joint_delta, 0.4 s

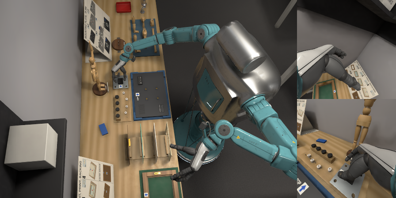R joints 23 44 -18 57 97 -46 -22, 509 -405 83, 4 57 -82, 100 -8 0, 27, tips 15 18 124, 15 76 125, 6 44 74. L joints -16 120 45 125 65 -72 156, 510 310 608, 79 -37 -49, -37 -92 11, 96, tips 15 12 123, 21 -106 124, 4 -106 125. Torso joints 392. Base. Camera 705 472 1591, -19 -40 -90, -92 38 3

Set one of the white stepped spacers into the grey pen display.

R498456487485480535491490t500507500i500493500m500500500
